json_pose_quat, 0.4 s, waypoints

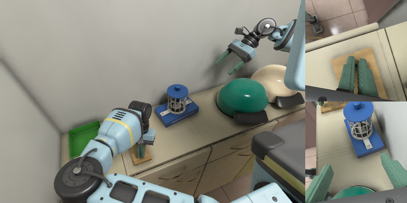R 561 -106 253, 0 72 -70, 100 0 0, 80. L 398 370 45, -32 18 -93, 49 87 0, 7. Base. Camera 56 400 690, 68 -20 -71, -34 -94 -6
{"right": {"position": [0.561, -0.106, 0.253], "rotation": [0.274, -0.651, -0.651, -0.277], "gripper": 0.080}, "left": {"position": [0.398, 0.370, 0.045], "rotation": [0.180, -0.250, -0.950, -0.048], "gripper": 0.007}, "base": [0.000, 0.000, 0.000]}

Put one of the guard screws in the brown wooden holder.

{"left": {"position": [0.398, 0.369, 0.038], "rotation": [0.184, -0.250, -0.949, -0.052], "gripper": 0.005}}
